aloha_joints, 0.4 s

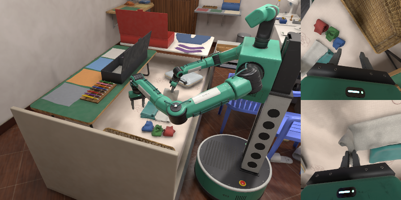R joints 46 37 -67 88 45 -76 46, 628 -238 123, 21 -6 -98, -3 100 -6, 10. L joints 64 38 -63 77 68 -95 -15, 694 302 293, 1 0 -100, 74 68 0, 60. Torso joints 548. Base. Camera 149 1324 1150, 33 -75 -57, -91 -41 0
[1.124, 0.672, -1.092, 1.340, 1.186, -1.653, -0.260, 0.54, 0.809, 0.649, -1.176, 1.532, 0.789, -1.335, 0.802, 0.09, 0.548, 0.000, 0.000, 0.000]

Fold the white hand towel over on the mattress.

[1.123, 0.672, -1.092, 1.340, 1.186, -1.651, -0.261, 0.54, 0.851, 0.519, -1.222, 1.541, 0.695, -1.484, 0.925, 0.07, 0.549, 0.000, 0.000, 0.000]
